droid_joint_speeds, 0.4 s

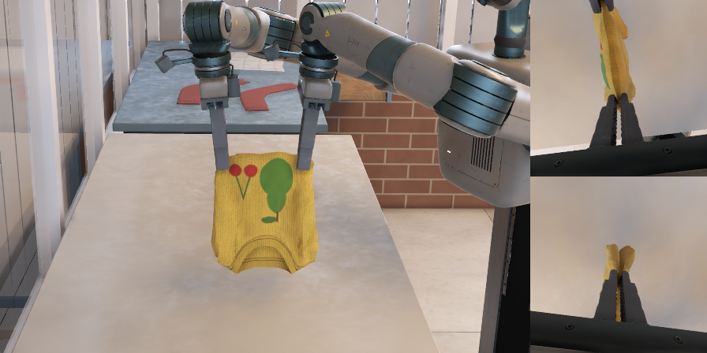R joints 107 7 -87 56 -73 104 -104, 696 -13 253, -9 4 -99, -41 -91 0, 6. L joints 110 23 -85 103 106 -95 57, 559 46 253, 10 -4 -99, -41 -91 0, 7. Torso joints 591. Base. Camera 1314 1387 792, -42 -84 -35, -90 44 2

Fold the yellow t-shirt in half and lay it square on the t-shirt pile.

[0.00, -0.01, 0.00, -0.01, 0.00, 0.00, -0.01, 1.00, 0.00, 0.00, 0.00, 0.00, 0.00, 0.00, -0.01, 1.00, 0.000, -0.152, -0.250, 0.001]
